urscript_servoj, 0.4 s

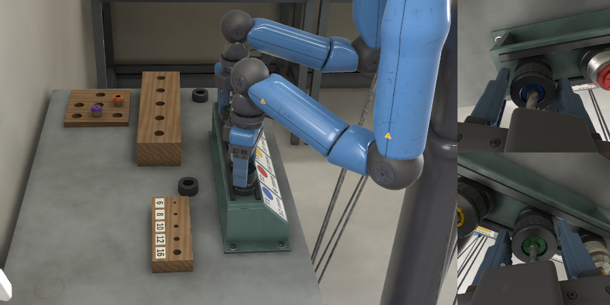R joints -5 -14 121 0 -107 -38, 344 -193 155, 0 0 -100, 69 -73 0, 56. L joints -34 -11 119 0 -108 21, 310 60 157, 0 0 -100, -23 -97 0, 56. Torso joints 837. Base. Camera 322 1204 947, 2 -84 -54, -100 -4 4
servoj([-0.0857, -0.2373, 2.1102, 0.0022, -1.8717, -0.6703]) # right
rq_move(103) # right
servoj([-0.5946, -0.1997, 2.0834, -0.0008, -1.8837, 0.3609]) # left
rq_move(102) # left
set_torso([0.837])
set_base([0.000, 0.000, 0.0000])

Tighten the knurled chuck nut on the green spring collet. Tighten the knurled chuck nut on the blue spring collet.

servoj([-0.0849, -0.2364, 2.1116, 0.0026, -1.8745, -0.8664]) # right
rq_move(146) # right
servoj([-0.5948, -0.1992, 2.0823, -0.0012, -1.8835, 0.5370]) # left
rq_move(148) # left
set_base([0.000, 0.000, -0.0001])
